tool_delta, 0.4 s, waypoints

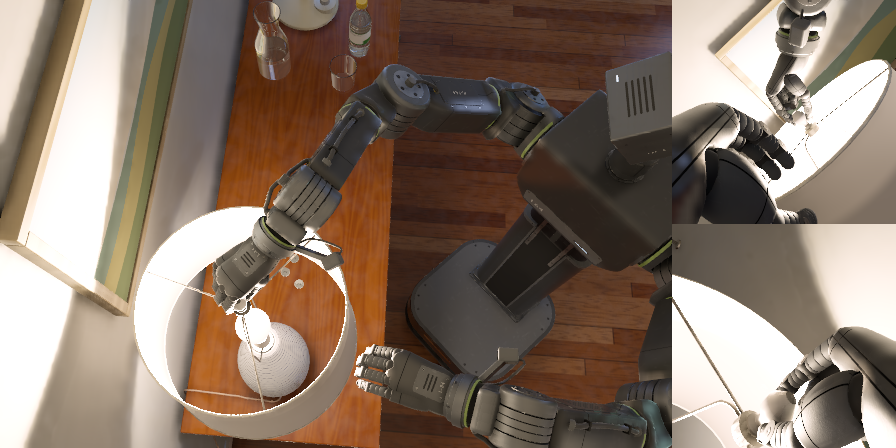R -137 866 208, -24 95 -20, -73 -31 -61, 8, tips 12 26 105, 14 55 106, 6 38 63, -8 35 57, -18 34 50. L 68 845 113, -48 86 18, 79 51 -35, 33, tips 13 -17 104, 17 -62 105, 3 -62 105, -11 -64 103, -23 -65 92. Camera 1554, 1 93 36, 100 -1 0

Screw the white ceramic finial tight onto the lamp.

R501500499500500500508t501495500i500505500m500500499r500500500l500500500 L500500500500500500501t500500500i500500500m500500500r500500500l500500500
